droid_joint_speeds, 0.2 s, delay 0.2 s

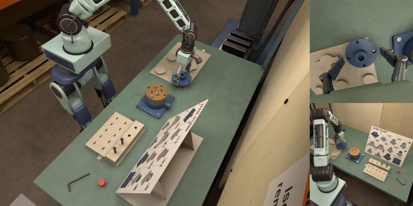R joints -33 48 -7 92 7 40 24, 510 254 41, 1 0 -100, -2 -100 0, 125. Torso joints 440. Base. Camera 809 -616 924, -29 55 -78, 86 51 4

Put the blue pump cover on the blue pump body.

[0.00, 0.01, 0.00, 0.00, 0.00, -0.01, 0.00, 0.09, 0.000, 0.000, 0.000, 0.00]
